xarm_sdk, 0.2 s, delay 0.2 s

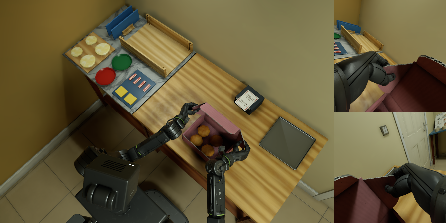R 606 -147 194, 83 39 -40, 44 -90 2, 2, tips 13 33 102, 18 46 104, 3 50 105, -10 55 102, -24 53 91. L 611 127 195, 80 -45 -41, -50 -87 -2, 0, tips 13 -35 102, 18 -46 105, 3 -48 104, -10 -50 101, -23 -56 92. Base. Camera 122 -218 1382, 28 34 -90, 67 -74 -7
right.set_servo_cartesian([605.9, -146.8, 194.4, 176.7, -66.1, 28.8])
right.set_gripper_position(21)
right.move_thumb(12.6, 33.2, 102.4)
right.move_index(17.8, 45.9, 104.1)
right.move_middle(3.4, 49.6, 105.1)
right.move_ring(-10.3, 54.9, 102.3)
right.move_little(-24.5, 53.0, 91.4)
left.set_servo_cartesian([611.2, 127.3, 194.9, -177.4, -66.0, -32.3])
left.set_gripper_position(0)
left.move_thumb(12.9, -34.6, 102.1)
left.move_index(17.6, -45.9, 104.8)
left.move_middle(3.4, -48.1, 103.9)
left.move_ring(-10.1, -49.9, 101.1)
left.move_little(-22.9, -55.7, 91.7)
base.move(0.0, 0.0, 0.0)

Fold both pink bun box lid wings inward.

right.set_servo_cartesian([570.3, -114.0, 180.2, 169.5, -71.6, 33.2])
right.set_gripper_position(0)
right.move_thumb(13.6, 39.2, 101.4)
right.move_index(17.0, 40.6, 102.4)
right.move_middle(3.4, 44.6, 103.1)
right.move_ring(-10.3, 50.9, 101.3)
right.move_little(-21.2, 51.6, 91.1)
left.set_servo_cartesian([574.1, 99.4, 179.4, -171.9, -69.3, -39.8])
left.move_thumb(13.7, -38.4, 100.9)
left.move_index(17.0, -36.5, 102.1)
left.move_middle(3.5, -44.4, 102.9)
left.move_ring(-10.1, -49.5, 101.7)
left.move_little(-22.9, -54.5, 91.8)
